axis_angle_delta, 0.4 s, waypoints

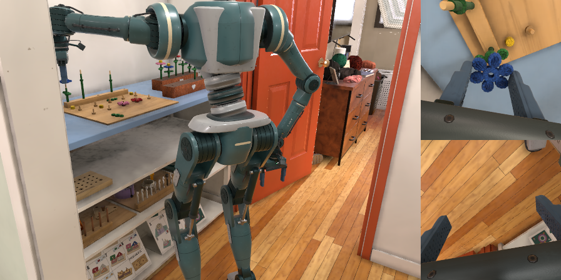R 107 -340 501, 0 0 -100, -1 100 0, 110. L 487 502 990, 0 0 -100, -99 14 0, 47. Base. Camera -1102 604 1283, 84 -42 -36, -44 -90 1

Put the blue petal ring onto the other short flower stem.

right position: 0.0 0.0 0.1
left position: 0.0 0.0 -1.0; rotation: -0.12 0.61 -0.78 0.1; gripper: 3.6
base: 0.0 0.0 0.0
